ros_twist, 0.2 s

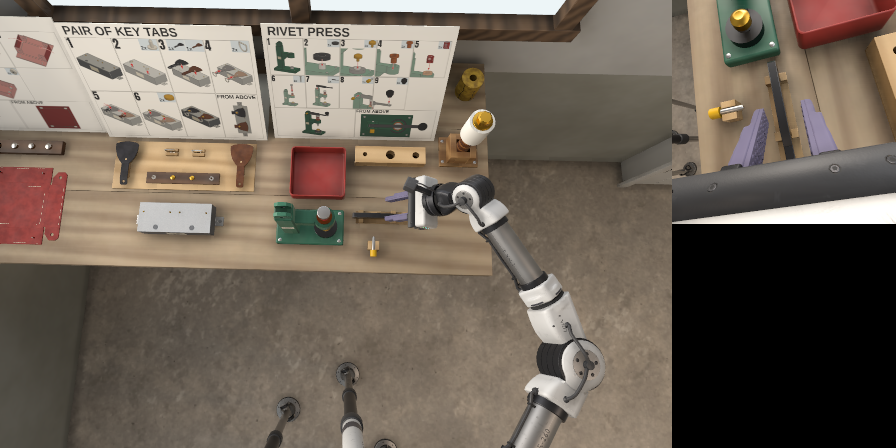R 440 588 78, -54 32 -78, 49 87 1, 36. Camera 230 450 1066, 8 16 -98, 89 -45 -1

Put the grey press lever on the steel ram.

twist: {linear: {x: -0.025, y: 0.001, z: -0.032}, angular: {x: 0.00, y: 0.00, z: 0.00}}
gripper: {position: 0.036}
